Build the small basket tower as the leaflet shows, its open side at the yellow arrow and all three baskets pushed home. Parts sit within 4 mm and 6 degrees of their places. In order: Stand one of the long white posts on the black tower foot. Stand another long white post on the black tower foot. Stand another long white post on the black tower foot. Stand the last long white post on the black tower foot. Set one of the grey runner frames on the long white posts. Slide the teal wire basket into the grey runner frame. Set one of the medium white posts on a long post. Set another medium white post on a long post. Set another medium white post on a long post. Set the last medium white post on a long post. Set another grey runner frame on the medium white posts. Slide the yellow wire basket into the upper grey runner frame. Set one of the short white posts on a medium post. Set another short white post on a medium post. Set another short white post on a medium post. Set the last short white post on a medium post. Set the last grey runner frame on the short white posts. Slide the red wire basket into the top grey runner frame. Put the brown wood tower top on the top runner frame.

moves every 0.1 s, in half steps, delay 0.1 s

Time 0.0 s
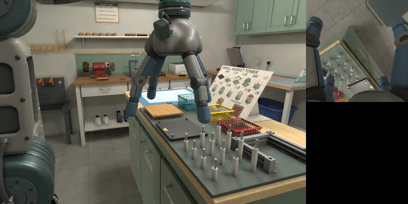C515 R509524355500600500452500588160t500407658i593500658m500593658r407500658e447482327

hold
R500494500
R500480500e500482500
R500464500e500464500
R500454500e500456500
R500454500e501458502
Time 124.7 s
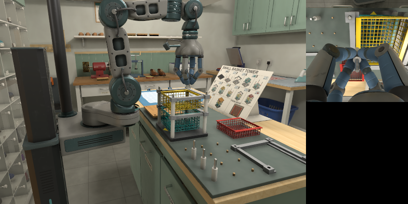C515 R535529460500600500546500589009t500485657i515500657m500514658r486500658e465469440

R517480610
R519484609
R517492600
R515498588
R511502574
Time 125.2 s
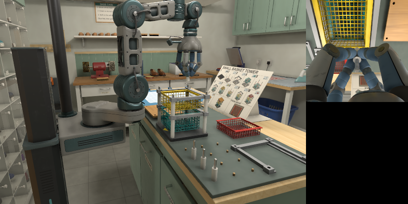C515 R540526488499600500546501589009t500485657i515500657m500514658r486500658e477469451

R510508559t500510495i487500493m500483491r516500491
R507512541
R503512523
R502508509
hold
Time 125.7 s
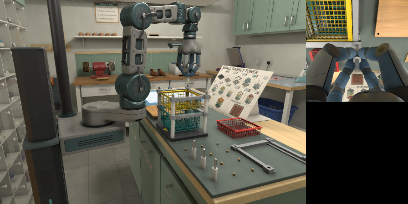C515 R542528500500600499546501589010t500485657i515500657m500514658r486500658e483469459

hold
hold
R500504500
R500512500
R502516499
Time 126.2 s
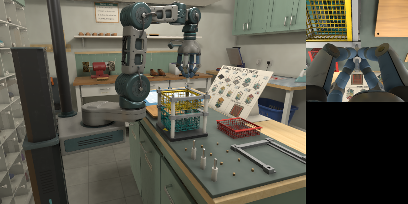C515 R542529500500600499546501589010t500485657i515500657m500514658r486500658e483469459

R502516499
R500516500
R500514500
R500514500
R500514500
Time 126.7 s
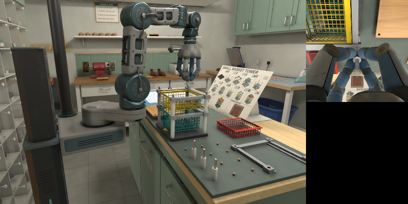C515 R542534500500600500546500589010t500485657i515500657m500514658r486500658e483469459

R500510500
R500508500
hold
R500502500
hold
hold
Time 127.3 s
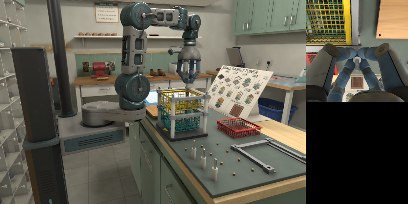C515 R542536500500600500546500589010t500485657i515500657m500514658r486500658e483469458

R500500500t500505498i493500497m500491496r508500496
Rt500500499i499500500m500499500r501500500
R500498500t500498500i502500500m500502500r498500500
Rt500496500i504500500m500504500r496500500
Rt500490500i511500500m500512499r488500499
R500498500t500486500i515500500m500516499r485500499
R500480500t500490500i509500500m500512499r489500499
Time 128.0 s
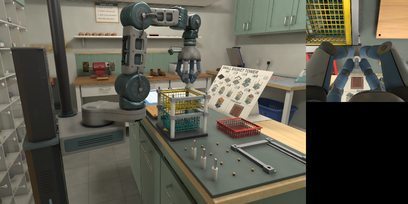C515 R542536500500600500546500589025t500477657i523500657m500521658r479500658e483469458

R500460500t500496500m500506500
R499436498m500501500
R498426488
R495452450
R493490410
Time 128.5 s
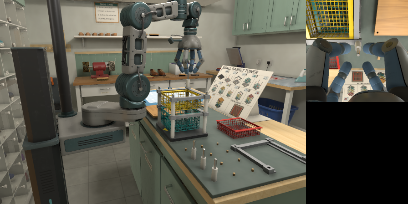C515 R542522498500600500546500589040t500471657i529500657m500530658r471500657e483469459

R490516390
R490528390
R489536395
R491538394
R492540395
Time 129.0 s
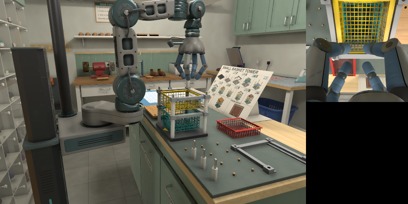C515 R539528469500600500546500589040t500471657i529500657m500530658r470500657e473469446

R492542398
R490546400
R490548400
R492552401
R491554404
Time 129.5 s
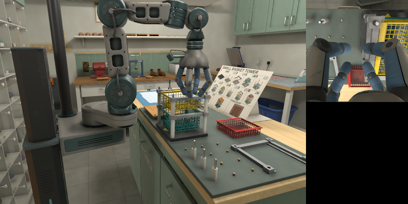C515 R537540442500600500546500589040t500471657i529500657m500530658r470500657e465469439

R491558407
R491560410
R494562420
R494560433
R497556448
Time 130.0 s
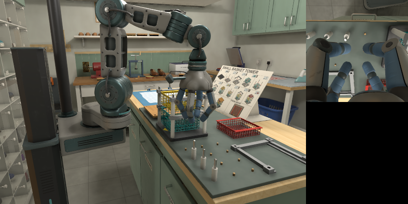C515 R534556418499600500546500589040t500471657i529500657m500530658r470500657e467469433

R497548464
R499538480
R499528493
R499516498
hold
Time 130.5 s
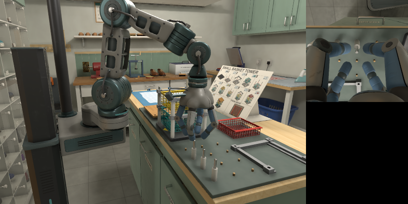C515 R534567411500600500546500589040t500471657i529500657m500530658r470500657e472470429

hold
hold
hold
R501522502t500505500i495500500m500494500r504500500
R501546502e520506486
R500556500t500505500
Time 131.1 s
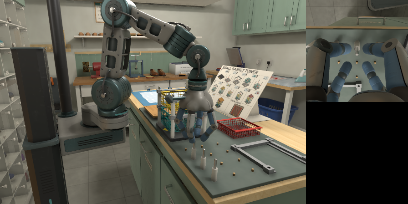C515 R534571412500600500546500589035t500473657i527500657m500527658r472500657e473470429

R499552498t500505500i495500500m500494499r504500500
R500540500502500499500t500505500i495500500m500494499r504500500
R501530502t500505500m500495500r504500500
R499516498t500505500i495500500m500496500r504500500
Rt500505500i495500500m500496500r504500500
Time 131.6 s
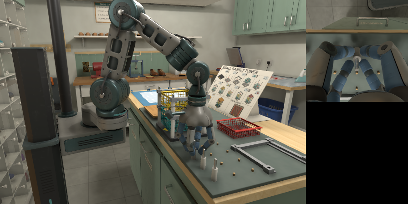C515 R534582411500600500546500589020t500481657i521500657m500520657r478500657e479472426

Rt500505500i495500500m500495500r504500500
Rt500505500i495500500r504500500
R500498500t500501500i495500500m500501500r504500500
R501486502i500500499m500501500r504500501
R501472502t500499499i501500499r504500500
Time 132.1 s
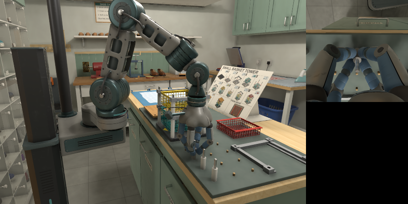C515 R534582411500600500546500589014t500485658i515500658m500518658r483500657e479472426

R498456501t500505498i494500498m500494498r503500498
R495442504t500510496i486500494m500487494r510500494
R485426513t500512494i481500491m500482491r515500491
R471416524t500512494i481500490m500481490r517500491
R453416541t500513493i479500488m500480489r518500490
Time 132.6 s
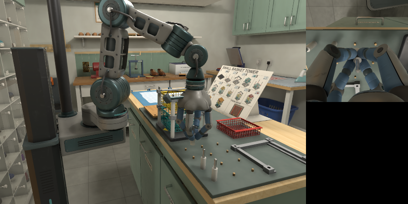C515 R532567413500600500546500589010t500487657i514500657m500516657r485500657e470470429

R442424552t500513493i478500487m500479488r519500489
R434434562r518500489
R432440568
R434446574
R439452581e435528486
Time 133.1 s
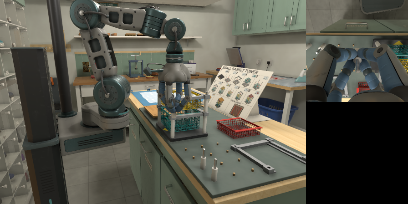C515 R516548429501600500546500589010t500487657i514500657m500516657r485500656e446471434

R447456590
R456458595
R467464602
R478468606
R492470607
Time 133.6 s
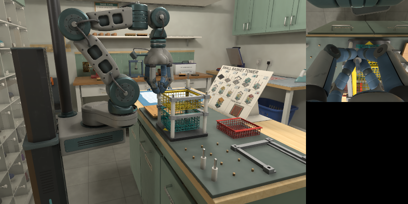C515 R503536453501600500546499589010t500487657i514500657m500516657r485500656e436480427

R502474607
R505478601m499479488r517500491
R508480595
R508484579
R508488563
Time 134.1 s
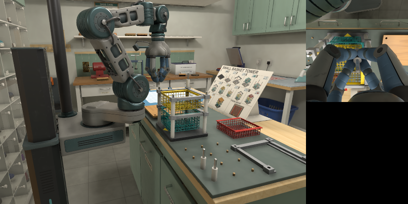C515 R504530479500600500546500589010t500487657i514500657m500516657r485500657e452478429

R508490545
R504494530
R503496516
Rm499479488e520470484
R500500500m499479488
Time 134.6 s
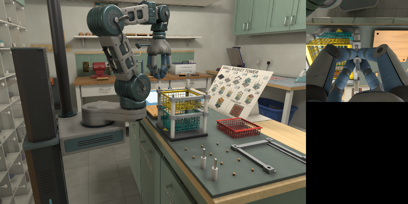C515 R506528488500600500546500589010t500487657i514500657m500516657r485500657e460476434

Rm499479488e519468476
Rt500514492i477500486m499479488
Rm498479488
Rm498479488r516500491
R500506500m498479488
R499514498m498479488
R499516498m498479488
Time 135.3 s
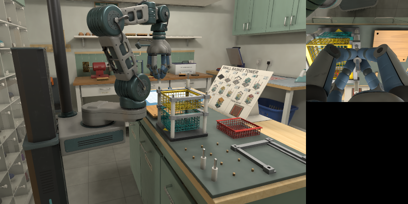C515 R506529488500600500546500589009t500487657i514500657m500516657r485500657e459476434

R500516500m498479488
R500516500m498479488
R500516500m498479488
R500514500m498479488
R500514500m498479488
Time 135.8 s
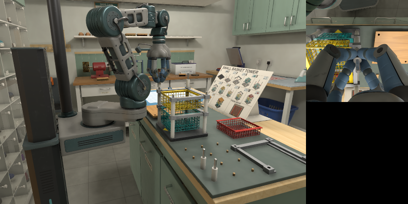C515 R505533488500600500546500589009t500487657i514500657m500516657r485500657e459476434

R500512500t499513493m498479488
R500508500t499513493m498479488
R502504499t499513493m498479488
Rt499513493m497479488
Rt499513493m497479488
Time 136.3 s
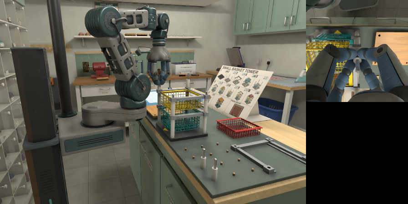C515 R505536488500600500546500589009t500487657i514500657m500516657r485500657e458477434

Rt499513493m497479488r515501492
Rt499510495i482501490m498484491r512501494
Rt500504498i494500497m499494497r504500498
R500500500t500499500i501500500m500501500r499500500
Rt500497500i503500500m500503500r497500500
Rt500495500i505500500m500505500r495500500
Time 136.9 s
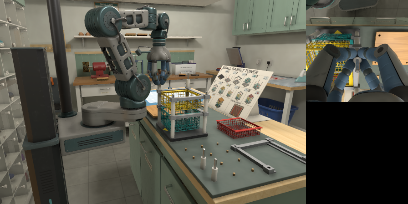C515 R506535488500600500546500589013t500485657i516500658m500517658r484500657e457476435

Rt500484500i515500500m500515500r484500500
R500498500t500486500i514500500m500512500r487500501
R500480500t500491500i509500500m500508500r492500500
R500460500m500502500r498500500
R502436499
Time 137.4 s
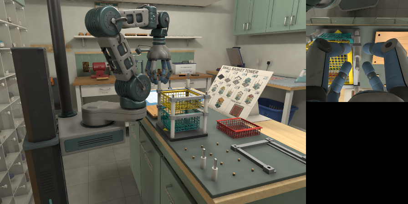C515 R506533488500600500546500589040t500471657i529500658m500530658r471500657e458476435

R508426494
R533456468
R562494439
R575520421
R574532419
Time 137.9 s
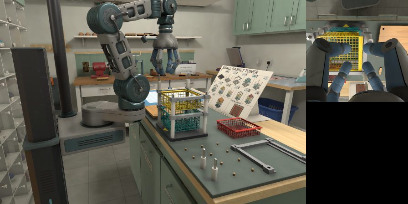C515 R514523479499600501546500589040t500471657i529500658m500530658r471500657e458474437

R571538419e509484505
R567542417e516484500
R559546411e519488498
R552546409
R545546409
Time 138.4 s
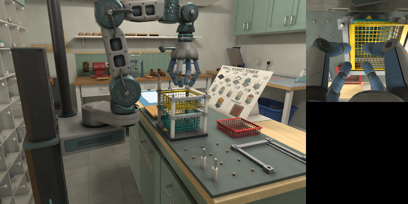C515 R531533457499600501546500589040t500471657i529500658m500530658r471500657e462470439

R538548404
R530550401
R523552401
R514552401
R506552400
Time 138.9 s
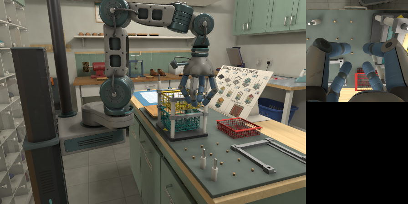C515 R540546432499600501546499589040t500471657i529500658m500530658r471500657e468469436

R500552399
R497552402
R496550410
R495546421
R494540435
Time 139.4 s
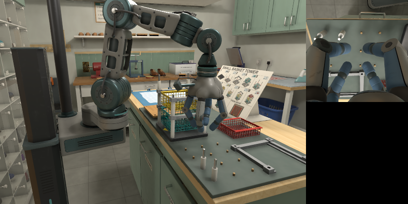C515 R540559407500600501546499589040t500471657i529500658m500530658r471500657e474471428

R495534450
R496528467
R498522481
R498512491
hold
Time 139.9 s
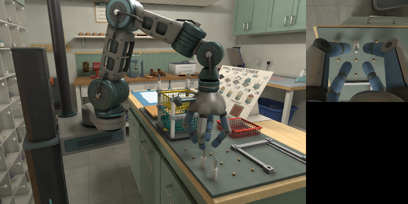C515 R539567397500600501546500589040t500471657i529500658m500530658r471500657e478472422

R500500500
R500500500
R500504500t500505500i494500500m500495500r504500500
R500522500
R500544500i494500500m500495500r504500500
R500554500t500505500i494500500m500495500r505500500
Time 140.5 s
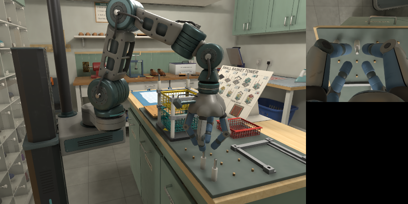C515 R539569397500600500546500589033t500474657i526500658m500527658r473500657e479473422

R500552500i494500500m500495500
R498542501t500505500i494500500m500495500r504500500
R498530501t500505500i494500500m500495500r505500500
R500516500t500505500i494500500m500495500
Rt500505500i494500500m500495500r505500500
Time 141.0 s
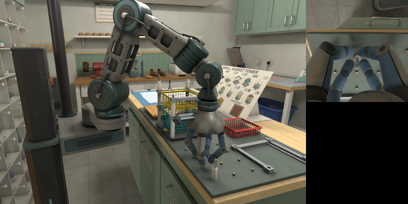C515 R539582397500600500546500589020t500481657i518500658m500520658r479500657e484475419

R500500500t500505500i494500500m500495500r505500500
Rt500503500i499500499m500494500r502500500
R500498500t500503498i493500496m500494497r505500497
R500486500t500508495i485500491m500486492r513500493
R500472500t500512492i480500488m500482488r518500489e483496501
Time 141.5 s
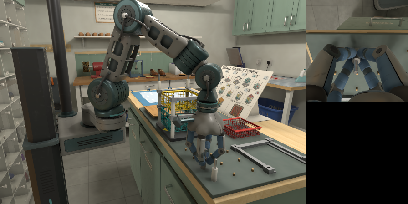C515 R539582397500600500546500589012t500485658i514500658m500516659r482500658e484475419

R500454500t500511494r517500491e475492505
R502442506i482500490m500483490e473490512
R507430531i481500490m500482490r517500491
R513426557500500500500t500512493i479500488m500480488r519500489
R519426574
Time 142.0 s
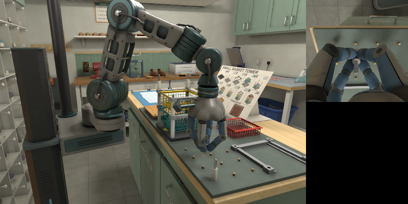C515 R539569399500600500546500589010t500486657i512500657m500515657r483500657e478473422

R521430583
R522432588t500512494
R522434590
R523438592
R523440592500500500500
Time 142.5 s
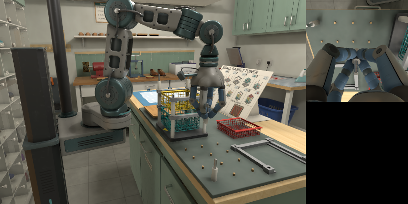C515 R545550421501600500546500589010t500486656i512500657m500515657r484500657e474470432

R523442592
R523444592
R521450586
R520456579
R516464567
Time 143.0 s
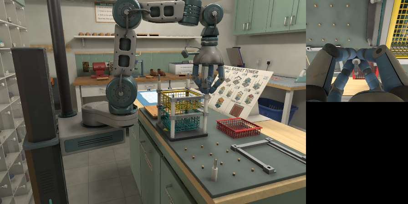C515 R551535445501600499546500589010t500486656i512500657m500515657r484500657e478470441

R513474554502500499500
R512484540
R509492526
R504498515
hold
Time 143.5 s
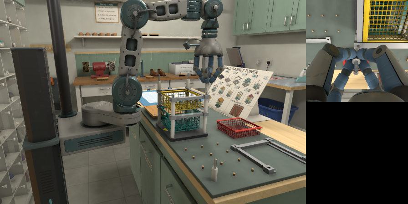C515 R554529459501600500546499589010t500486656i512500657m500515657r484500657e482470446

hold
hold
R500508500
R499514498500500497500
R499518498
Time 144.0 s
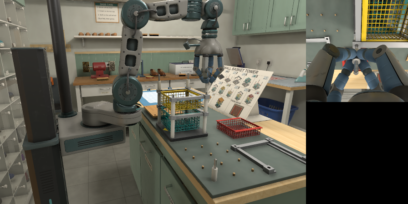C515 R554529459501600500546499589010t500486656i512500657m500515657r484500657e483470446

R499518498
R500518500
R500516500
R498514501
R500512500
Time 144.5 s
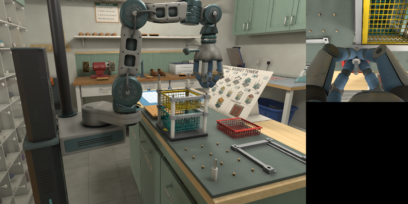C515 R554534459503600500546499589010t500486656i512500657m500515657r484500657e481470446

R500510500
R500510500
hold
hold
hold
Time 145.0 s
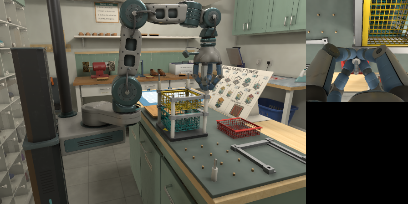C515 R554536459503600500546498589010t500486656i512500657m500515657r484500656e481470446

Rt500506497i489500494m500490495r510500495
R500500500t500499500i499500500m500501500r499500500
Rt500498500i502500500m500502500r498500500
Rt500496500i504500500m500504500r496500500
Rt500490500i514500499m500510500r490500500
R500498500t500486500i518500499m500513500r486500500
R500480500t500490501i513500500r491500501e502500493
R500458500i506500500m500506500r497500500
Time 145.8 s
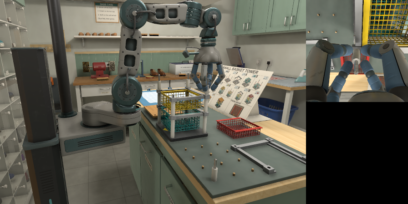C515 R554536459503600500546499589034t500473657i527500657m500526657r472500657e481470446

R500434500m500502500
R499424493r501500500e503498516
R495452455e494498502
R489494416e485500479
R486530395
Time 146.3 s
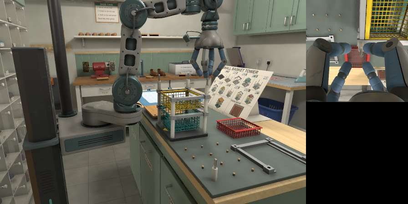C515 R553522453503600500546498589040t500471658i530500657m500529657r471500657e481470446

R486548398
R486556403500500503500
R486558403
R487562405
R487562408
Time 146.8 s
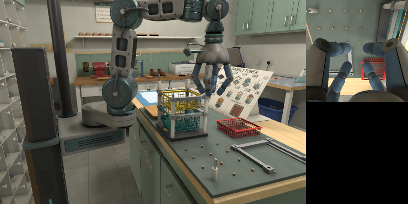C515 R550536426501600501546499589040t500471658i530500657m500529657r471500657e477470437

R487562408
R488564406
R487566408498500501500
R486564410
R490560418
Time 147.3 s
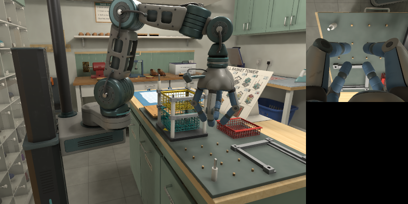C515 R546553401500600501546499589040t500471658i530500657m500529657r471500657e480471428

R490554425
R491546438
R492538449
R497528464
R498518476
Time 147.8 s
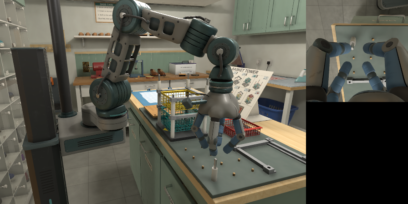C515 R543566384500600500546500589040t500471658i530500657m500529657r471500657e484475418

R498508488
hold
hold
R500500500
R500504500t500505500i496500500m500495500r504500500
